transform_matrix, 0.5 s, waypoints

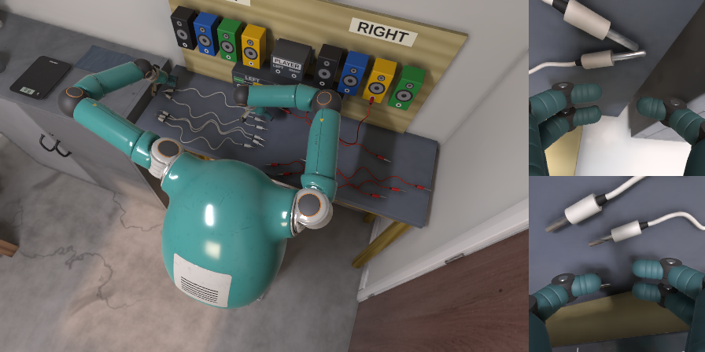R 507 78 901, 47 -15 -87, 36 93 4, 26, tips 0 -23 129, 12 21 131, -12 21 130. L 518 539 892, 53 10 -84, -19 98 0, 30, tips 0 26 130, 12 -21 131, -12 -21 130. Base. Camera -293 -224 1978, 43 16 -89, 36 -93 1
right matrix: -0.805 0.365 0.468 0.507 0.337 0.930 -0.145 0.078 -0.489 0.041 -0.872 0.901; gripper: 0.026; thumb: 0.000 -0.023 0.129; index: 0.012 0.021 0.131; middle: -0.012 0.021 0.130
left matrix: -0.828 -0.193 0.526 0.518 -0.165 0.981 0.099 0.539 -0.535 -0.005 -0.845 0.892; gripper: 0.030; thumb: 0.000 0.026 0.130; index: 0.012 -0.021 0.131; middle: -0.012 -0.021 0.130
base: 0.000 0.000 0.000

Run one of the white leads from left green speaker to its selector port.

right matrix: -0.642 0.694 0.326 0.492 0.665 0.716 -0.214 0.091 -0.382 0.079 -0.921 0.904; gripper: 0.027; thumb: 0.000 -0.022 0.129; index: 0.012 0.021 0.130
left matrix: -0.582 -0.758 0.295 0.505 -0.703 0.651 0.286 0.526 -0.409 -0.040 -0.912 0.902; gripper: 0.027; thumb: 0.000 0.023 0.129; middle: -0.012 -0.021 0.131
base: 0.000 0.000 -0.001
